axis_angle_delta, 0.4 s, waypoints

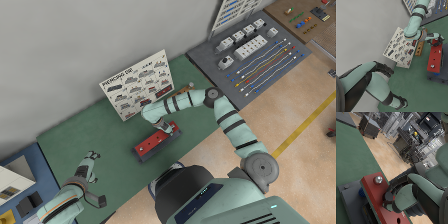R 381 -112 986, 0 0 -100, -94 -33 0, 21, tips 12 21 104, 21 54 105, 5 56 105. L 380 224 1229, 0 0 -100, -87 50 0, 66, tips 12 0 104, 20 -79 105, 5 -79 105. Base. Camera 244 64 1844, 24 -27 -93, -60 -80 8

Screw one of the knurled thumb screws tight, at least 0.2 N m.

right position: 0.0 0.0 0.1; rotation: 0.01 0.00 -1.00 39.3; gripper: 2.1; thumb: 0.0 -0.1 0.0; index: 0.0 0.1 0.0; middle: 0.0 0.1 0.0
left position: 0.0 0.0 0.0; rotation: 0.98 0.18 0.07 0.1; gripper: 6.6; thumb: 0.0 0.0 0.0; index: 0.0 0.0 0.0; middle: 0.0 -0.1 0.0
base: 0.0 0.0 0.0
